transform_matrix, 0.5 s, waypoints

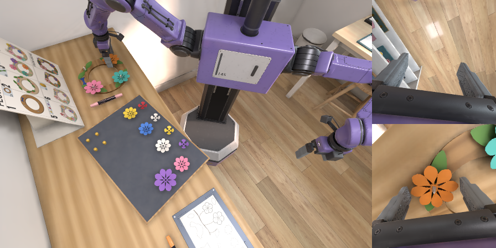R 22 -637 30, 0 0 -100, 94 33 0, 94. L 402 327 90, 0 1 -100, -11 99 1, 94. Base. Camera 721 -151 739, -48 -3 -88, -17 98 6
right matrix: -0.329 0.944 0.002 0.022 0.944 0.329 -0.005 -0.637 -0.005 0.000 -1.000 0.030; gripper: 0.094
left matrix: -0.994 -0.107 -0.004 0.402 -0.107 0.994 0.005 0.327 0.004 0.006 -1.000 0.090; gripper: 0.094
base: 0.000 0.000 0.000

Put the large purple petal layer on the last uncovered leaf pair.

right matrix: -0.354 0.935 -0.004 0.081 0.935 0.354 -0.002 -0.597 0.000 -0.005 -1.000 0.065
left matrix: -0.994 -0.107 -0.004 0.402 -0.107 0.994 0.005 0.328 0.004 0.005 -1.000 0.090
